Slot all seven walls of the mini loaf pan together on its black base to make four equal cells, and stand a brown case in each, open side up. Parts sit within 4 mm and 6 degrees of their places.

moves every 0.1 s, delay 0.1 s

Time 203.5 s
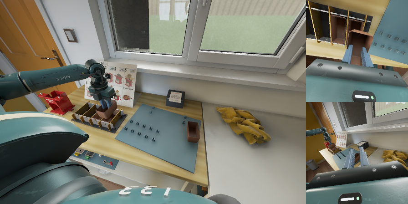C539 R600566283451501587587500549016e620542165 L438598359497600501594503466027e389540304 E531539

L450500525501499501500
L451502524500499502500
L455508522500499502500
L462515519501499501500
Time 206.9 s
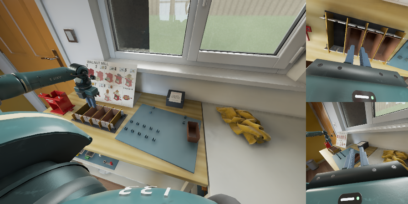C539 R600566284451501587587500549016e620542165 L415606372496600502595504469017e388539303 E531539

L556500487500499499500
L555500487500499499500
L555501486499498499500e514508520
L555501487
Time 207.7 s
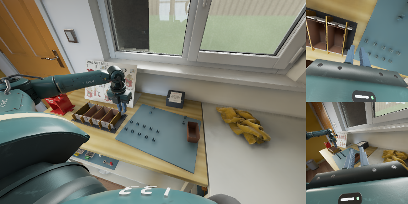C539 R600567284451501587587500549016e620542165 L462606361497600501596503473017e401548318 E531539

L555500487500499499500e534508524
L554500487500499499500
L554501486499499499500
L554500487499499499500
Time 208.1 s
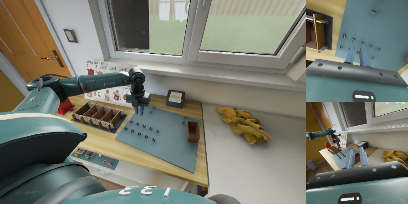C539 R600566284451501587587500549016e620542165 L486606355498600501597502475017e415552328 E531539

L555500487500498499500
L554500487
L554500487500499499500
L554500487500499499500
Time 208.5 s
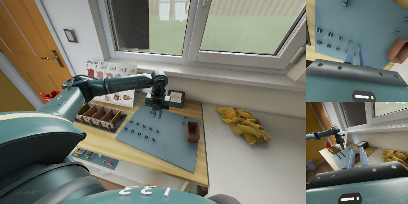C539 R600566284451501587587500549016e620542165 L509606348498600500597501477017e435556335 E531539

L554501487500498499500e549502504
L555500487e550499501
L554500487501499499500
L552502488501499499500
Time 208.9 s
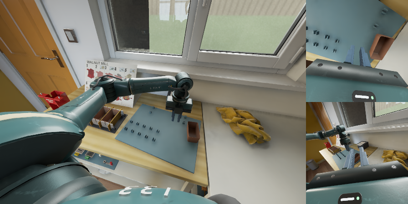C539 R600566284451501587587500549016e620542165 L533606342499600500598501479017e458557337 E531539

L547505489
L531511493500499499500
L514516497
L503512500
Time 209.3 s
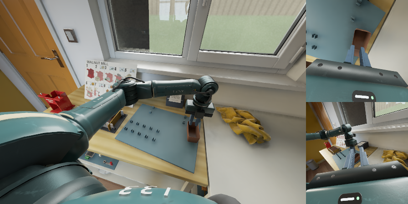C539 R600566284451501587587500549016e620542165 L552608338500600500598500480017e476557334 E531539

hold
L500500500
hold
L500500500
hold
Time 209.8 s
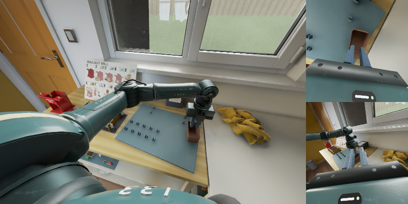C539 R600566283451501587587500549016e620542165 L553611337500600500598500481017e477559333 E531539

L500504499
L501510498500501499500
L501515498
L500517499
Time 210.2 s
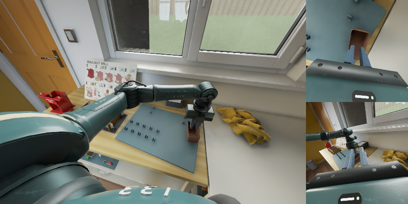C539 R600566283451501587587500549016e620542165 L553614337501600500598499480017e477560333 E531539

L500517499
L500515500
L500511500500500500511
hold
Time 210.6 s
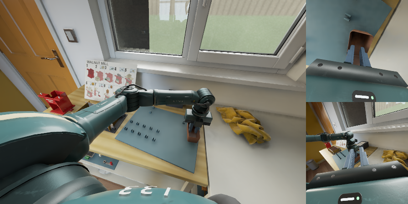C539 R600566284451501587587500549016e620542165 L553621337501600500598499480017e477563332 E531539

L500501500
hold
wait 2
L500492500
L500483500
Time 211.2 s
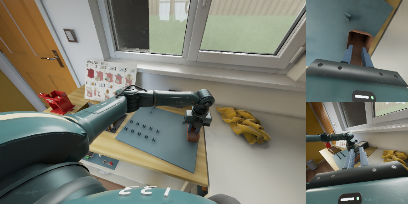C539 R600566283451501587587500549016e620542165 L553621337501600500598499480027e477564332 E531539

L500474500
L500468500
L497459501
L491455502
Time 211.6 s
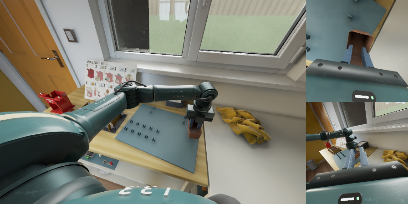C539 R600566283451501587587500549016e620542165 L553611337501600500598499480027e476559333 E531539

L474466507
L458482511500501501500
L449494513
L447499513499501501500
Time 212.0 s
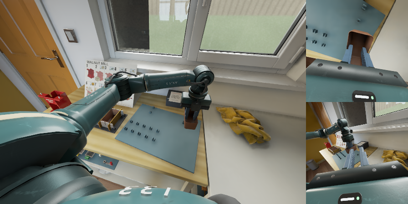C539 R600566283451501587587500549016e620542165 L543597340501600500598499479027e467553337 E531539

L447501513499501501500
L447501513500501501500
L447501513500502501500
L447501513
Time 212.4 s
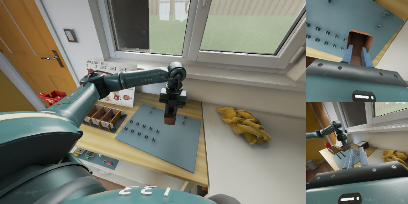C539 R600566283451501587587500549016e620542165 L520597346500600500598500478027e445553337 E531539

L447501513500501501500
L447501513500501502500
L447501514
L447501514500501501500
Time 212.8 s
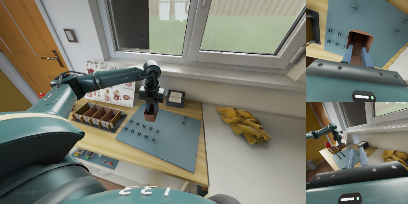C539 R600566283451501587587500549016e620542165 L497597352499600501597501476027e424551332 E531539

L447501513500501501500
L448500513500501501500
L448501514500501501500
L447501514500501501500
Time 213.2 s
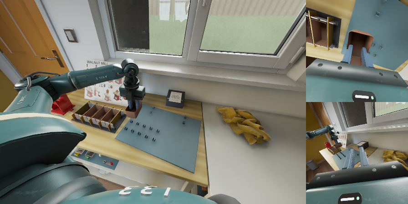C539 R600566283451501587587500549016e620542165 L474597358498600501597502474027e407548323 E531539

L447500513501501501500
L447500513501501501500
L447501514500501501500
L447501514500501501500
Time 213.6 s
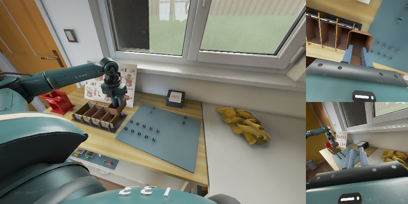C539 R600566283451501587587500549016e620542165 L451598364497600501596503473027e396544313 E531539

L447501514501501501500
L447500513501501501500
L447500513500501501500
L447500514500501501500
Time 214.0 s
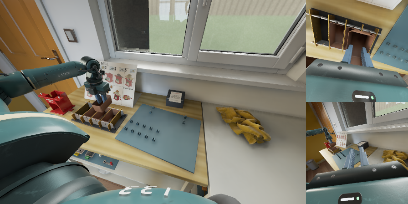C539 R600566284451501587587500549016e620542165 L425598370496600502596504471027e388540304 E531539

L447501514501502501500
L448502513
L453508512500501501500
L461516511
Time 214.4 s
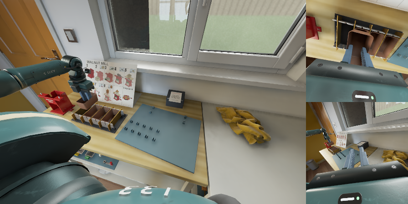C539 R600566283451501587587500549016e620542165 L405599376496600502595504469027e387539302 E531539

L477521506500501501500
L492520502
L500512500
hold
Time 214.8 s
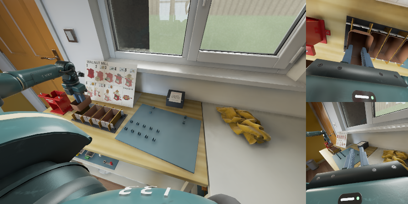C539 R600566283451501587587500549016e620542165 L394607379496600502595505468027e388540303 E531539

hold
L500500500
L500501500
L500508500
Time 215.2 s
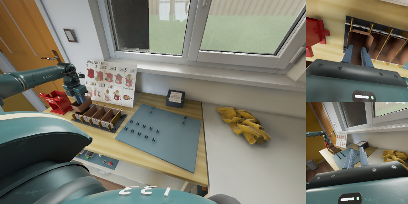C539 R600566283451501587587500549016e620542165 L395608379495600502595505468027e388540303 E531539

L500515500500499500500
L500519500
L500520500
L500520500
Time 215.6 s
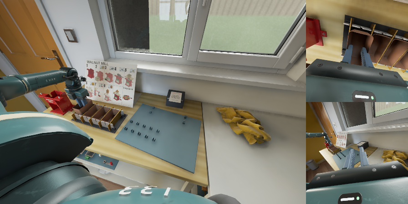C539 R600566283451501587587500549016e620542165 L395614379495600502595505469027e389541304 E531539

L500519500
L500516500
L500513500
L500507500
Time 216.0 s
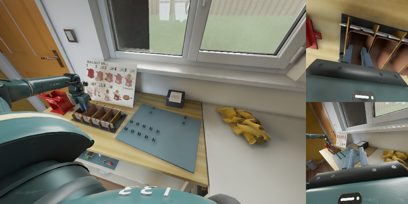C539 R600566283451501587587500549016e620542165 L395622379495600502595505469027e390543306 E531539

hold
hold
L500500500500500500490
hold
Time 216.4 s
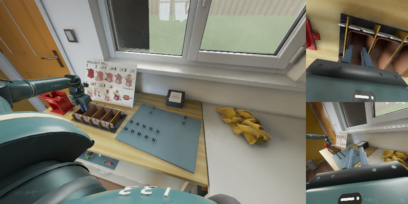C539 R600566284451501587587500549016e620542165 L395623379495600502595505469026e390543306 E531539

hold
hold
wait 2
L500492500
L500482500
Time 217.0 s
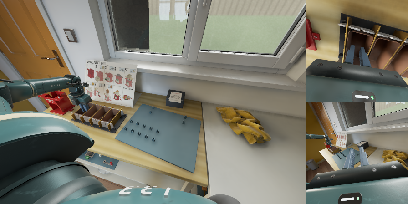C539 R600566283451501587587500549016e620542165 L395623379495600502595505469017e390543306 E531539

L500471500
L501464500500500499540
L501458500499500498540
L501455500499500498540
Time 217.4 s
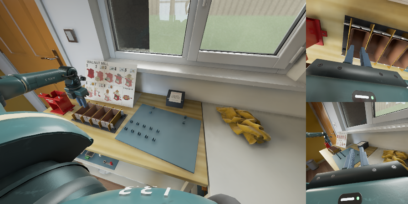C539 R600566284451501587587500549016e620542165 L395610379496600502595504469024e389541304 E531539

L501457500499500498540
L500462500499500498533
L500471500
L501481500499500499500
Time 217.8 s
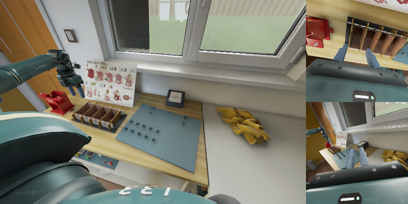C539 R600566284451501587587500549016e620542165 L395592379499600501595501469060e388539303 E531539

L500491500
L500497501
hold
hold
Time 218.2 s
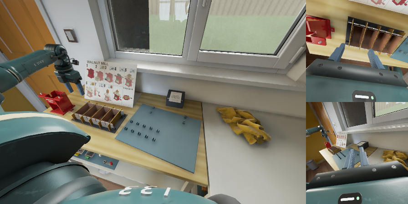C539 R600566284451501587587500549016e620542165 L395588379500600500595500469071e388539303 E531539

hold
hold
hold
hold
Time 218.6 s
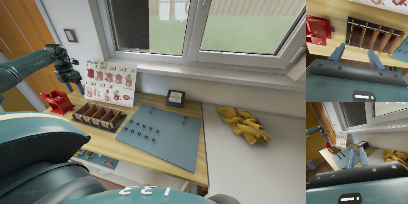C539 R600566283451501587587500549016e620542165 L395588379500600500595500469071e388539303 E531539

hold
hold
hold
hold
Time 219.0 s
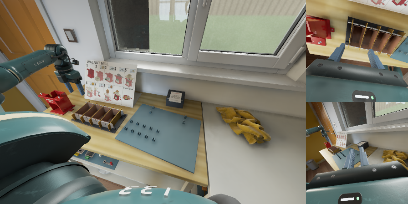C539 R600566283451501587587500549016e620542165 L395588379500600500595500469071e388539303 E531539

done
